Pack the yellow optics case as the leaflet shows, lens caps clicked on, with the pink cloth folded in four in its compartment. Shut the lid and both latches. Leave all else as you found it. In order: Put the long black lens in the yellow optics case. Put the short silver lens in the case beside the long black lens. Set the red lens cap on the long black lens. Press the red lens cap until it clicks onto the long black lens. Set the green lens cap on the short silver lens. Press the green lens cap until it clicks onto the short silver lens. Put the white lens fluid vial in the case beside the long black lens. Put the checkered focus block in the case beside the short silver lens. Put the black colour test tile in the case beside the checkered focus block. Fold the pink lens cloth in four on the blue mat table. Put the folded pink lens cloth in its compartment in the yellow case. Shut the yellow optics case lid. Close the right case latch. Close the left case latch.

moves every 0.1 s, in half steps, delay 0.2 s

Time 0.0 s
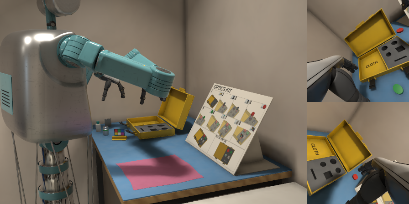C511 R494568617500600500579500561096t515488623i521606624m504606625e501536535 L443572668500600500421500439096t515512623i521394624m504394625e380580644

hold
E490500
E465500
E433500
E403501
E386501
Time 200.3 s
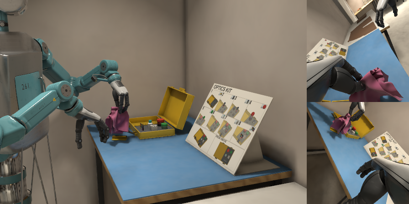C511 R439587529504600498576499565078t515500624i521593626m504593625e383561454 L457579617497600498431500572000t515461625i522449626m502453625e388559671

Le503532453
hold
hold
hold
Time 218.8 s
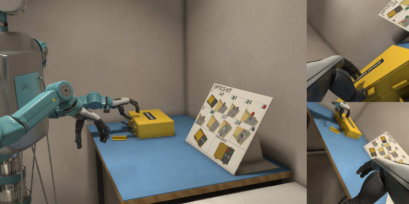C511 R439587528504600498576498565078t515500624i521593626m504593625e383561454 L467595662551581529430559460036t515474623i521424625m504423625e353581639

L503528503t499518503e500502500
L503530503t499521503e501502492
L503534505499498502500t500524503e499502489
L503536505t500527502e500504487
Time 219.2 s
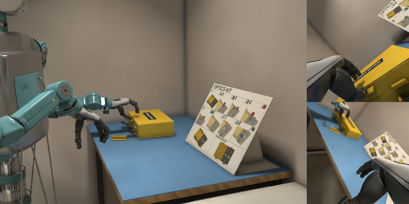C511 R439587528504600498576498565078t515500624i521593626m504593625e383561454 L467596662552580529430560461033t515471623i521424625m504424625e353580641

L504536506t500530502
Lt500533502
Lt500535501
Lt501538501
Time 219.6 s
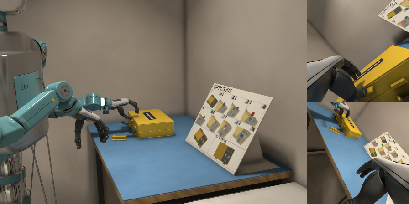C511 R439587528504600498576498565078t515500624i521593626m504593625e383561454 L467596662553580529430560461032t515470622i521424625m504424625e352580641

L504534506t501539500
L504526506t501541499
L501516504t502545498i500497501m500497500
L491508501t502550494i500492500m500492500
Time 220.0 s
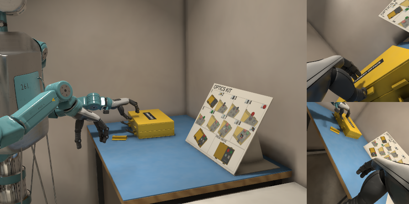C511 R439587528504600498576498565078t515500624i521593626m504593625e383561454 L467596662553580529430560461034t515473623i521424625m504424625e353580641

L477504494t502553490i500487500m500486500
L462512481501500503500t502550488i500486500m500486500
L462500468504502495500t499499500e457494484
L471506448504504493500t498478507e461492489
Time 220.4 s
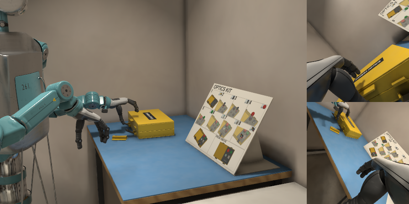C511 R439587529504600498576499565078t515500624i521593626m504593625e384561454 L464595662551581529430559460092t517521620i521414626m504413626e351580642

L482512439503506492500t497478506e473494491
L490514448502506494500t498485503e482496496
L494510462502504494500e491496503
L496506480
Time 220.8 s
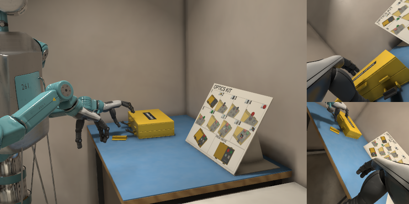C511 R439587529504600498576498565078t515500624i521593626m504593625e383561454 L459596651556578529431563464083t516505624i521407626m504407626e343579638

hold
Lt500499500
hold
hold
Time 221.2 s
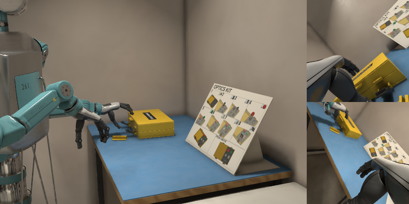C511 R439587529504600498576499565078t515500624i521593626m504593625e383561454 L458597647558576529432565465079t515500625i521407626m504407626e342578638

hold
L503512486502502501500e505502504
L508526475503502499500e512504502
L522528480e524508497
